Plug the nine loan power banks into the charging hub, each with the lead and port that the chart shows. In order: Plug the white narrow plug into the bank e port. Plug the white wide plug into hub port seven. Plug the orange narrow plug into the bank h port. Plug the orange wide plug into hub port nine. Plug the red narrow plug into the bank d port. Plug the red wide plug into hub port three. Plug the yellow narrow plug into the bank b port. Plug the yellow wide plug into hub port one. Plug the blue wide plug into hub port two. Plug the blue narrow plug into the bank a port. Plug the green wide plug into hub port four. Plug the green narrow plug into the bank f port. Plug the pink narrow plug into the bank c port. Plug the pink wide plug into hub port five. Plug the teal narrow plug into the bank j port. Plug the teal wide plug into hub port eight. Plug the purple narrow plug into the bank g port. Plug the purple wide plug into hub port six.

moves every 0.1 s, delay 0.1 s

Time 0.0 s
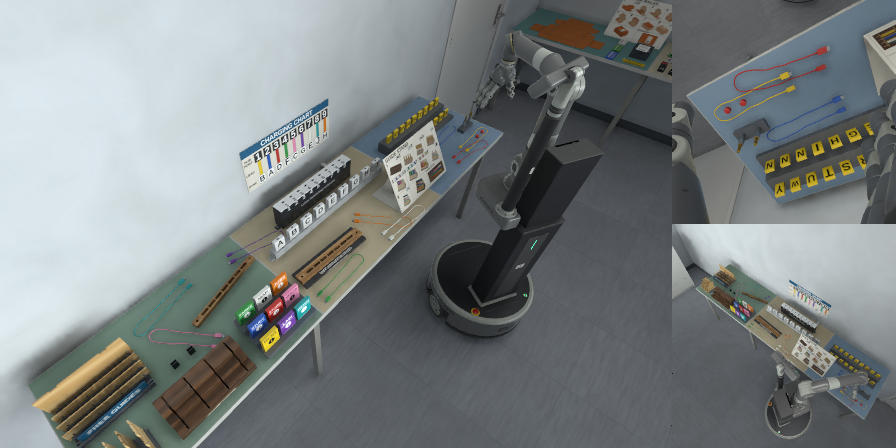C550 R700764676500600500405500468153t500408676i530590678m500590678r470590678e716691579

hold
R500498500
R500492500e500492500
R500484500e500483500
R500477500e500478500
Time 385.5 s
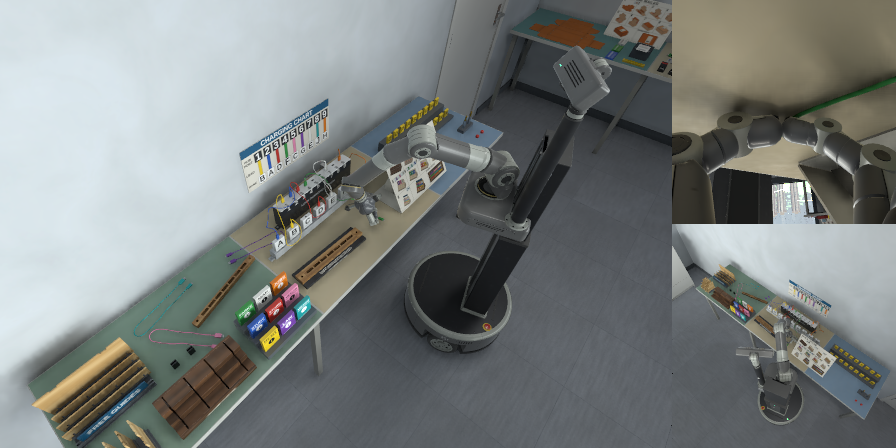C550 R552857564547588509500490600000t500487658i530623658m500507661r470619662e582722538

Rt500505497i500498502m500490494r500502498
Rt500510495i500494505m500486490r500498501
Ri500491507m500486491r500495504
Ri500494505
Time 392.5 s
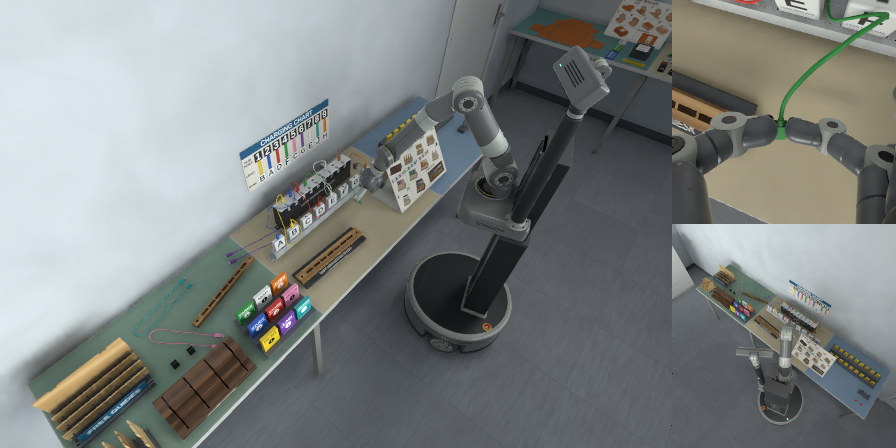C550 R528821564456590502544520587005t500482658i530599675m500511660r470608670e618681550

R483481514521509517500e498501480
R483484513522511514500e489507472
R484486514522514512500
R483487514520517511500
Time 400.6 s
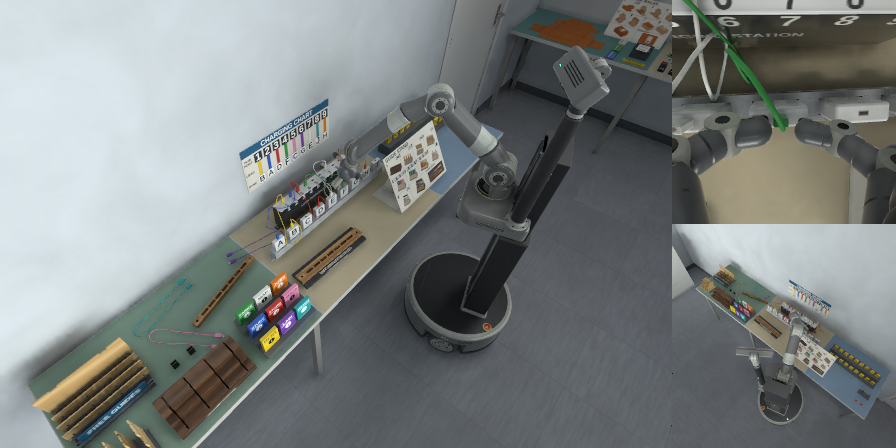C550 R512828595483594529573492568018t500478657i530610668m500519660r470610668e600700572

R505490493506492499500t500495500i500512491m500506500r500512491
R510481486510485499500t500495500r500508493
R513472480512483502500i500504497
R513469481512483506500i500501499
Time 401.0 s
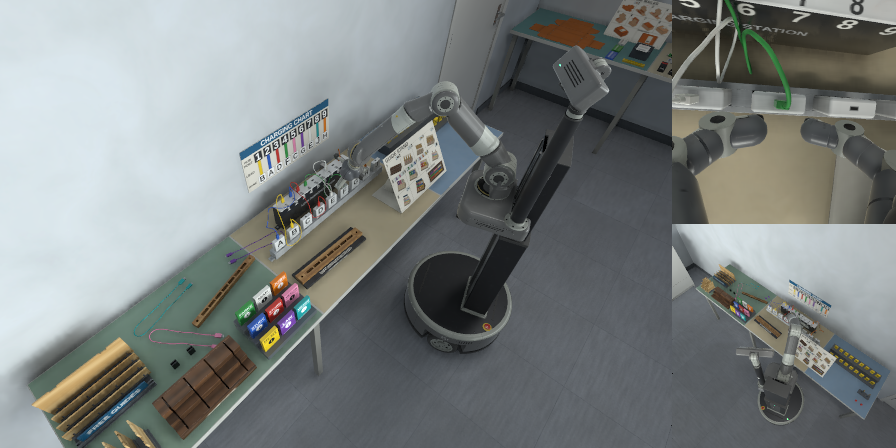C550 R514822591478591535561485577028t500474658i530624658m500524660r470623658e603696567

R510474485509483510500r500505496
R508480490505483511500r500505496
R506485493501485510500
R504487495498487509500
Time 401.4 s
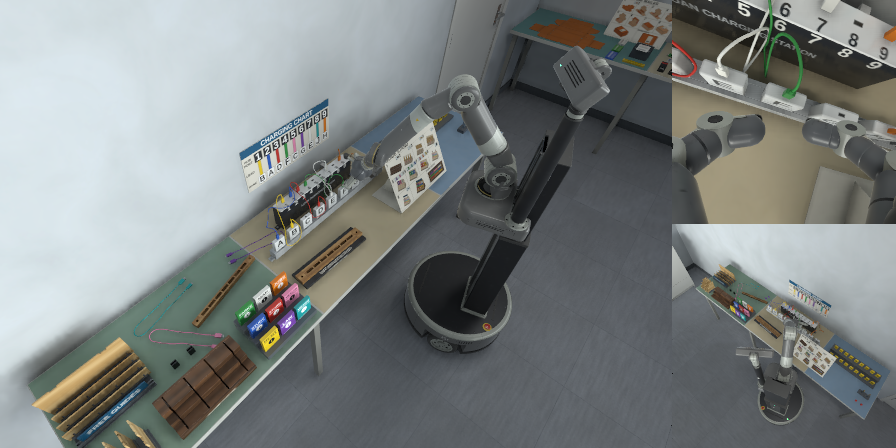C550 R518811585456582537542482589030t500473657i530624657m500525660r470623658e615684557

R504488496496488507500
R504489496494489505500
R503489497492490504500
R503487497489491503500e515493505
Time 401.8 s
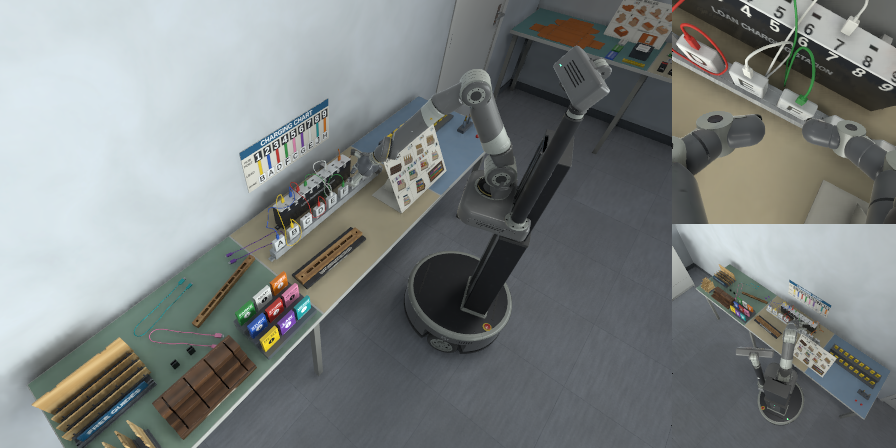C550 R519806583443579522527492596030t500472658i530624657m500525660r470625657e623678556

R504485496487490501500e512493496
R504481494486490499500e508495490
R505481494487492495500
R505481494488493493500
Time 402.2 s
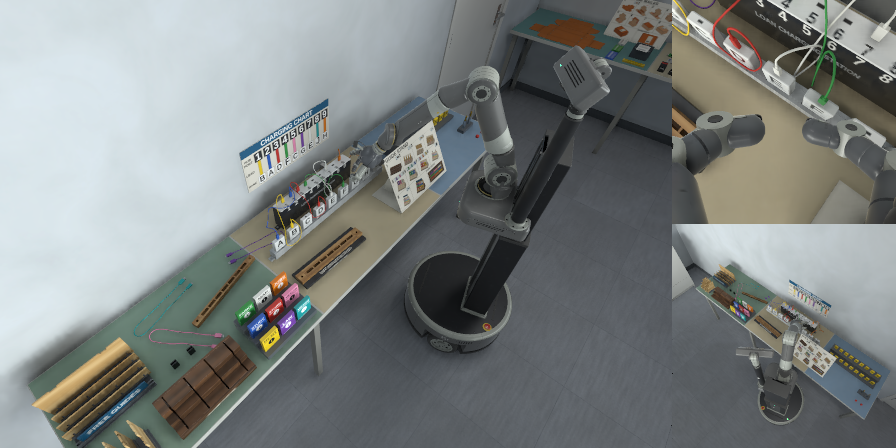C550 R521799580441581499514511598030t500472658i530624657m500525660r470625657e629675555

R505479493488495489500
R505477492489497484500e492503490
R506475490492499479500e486506484
R506474488495502475500
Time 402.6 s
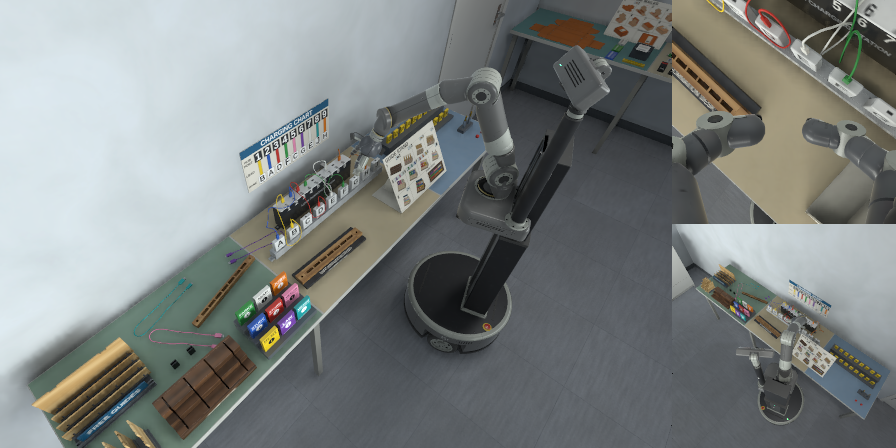C550 R525790576458589482512525596030t500472658i530624657m500525660r470625657e629675551

R506475489500506474500
R505477489505509474500
R504479488510512477500
R503481488512514480500
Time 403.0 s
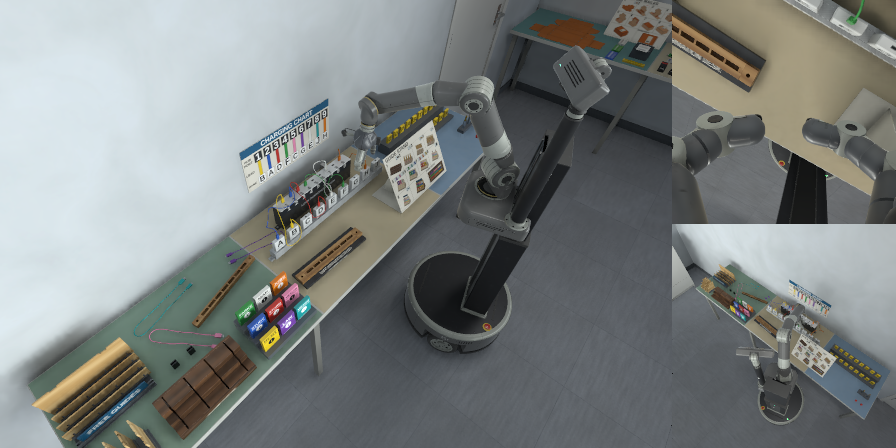C550 R529779571492599486531516594030t500472658i530624657m500525660r470625657e622679544

R501488492509509487500
R499496497504503494500
hold
hold
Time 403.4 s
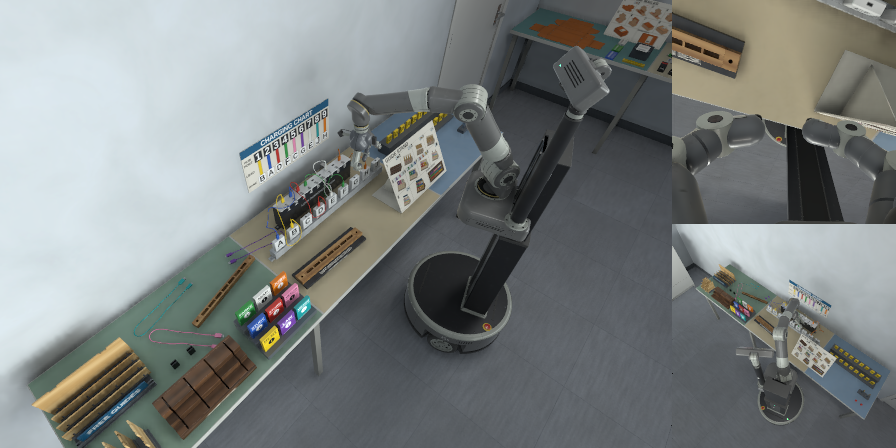C550 R530775569507600497544500590030t500472658i530624657m500525660r470625657e616682538

hold
hold
hold
R499501500
hold
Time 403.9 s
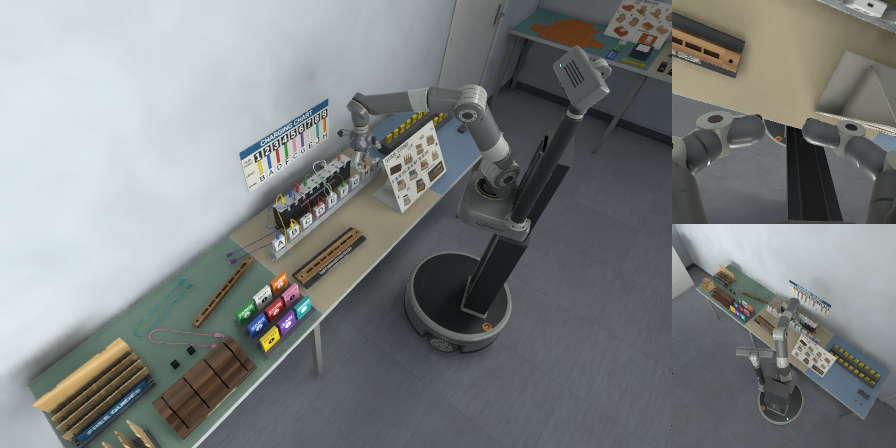C550 R530775569507600497543500590030t500472658i530624657m500525660r470625657e616683538

hold
hold
hold
B500500502
B501500506
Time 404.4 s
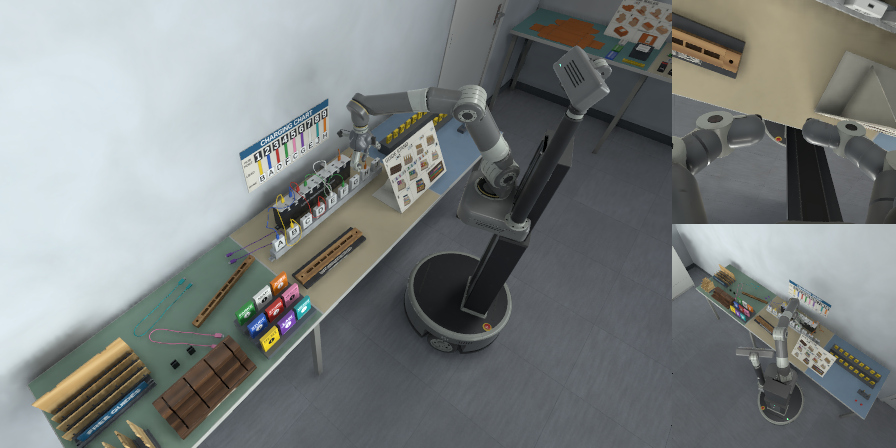C550 R530775569507600497543500590030t500472658i530624657m500525660r470625657e615683538

B501500511
B501500516
B502500521
B503500526
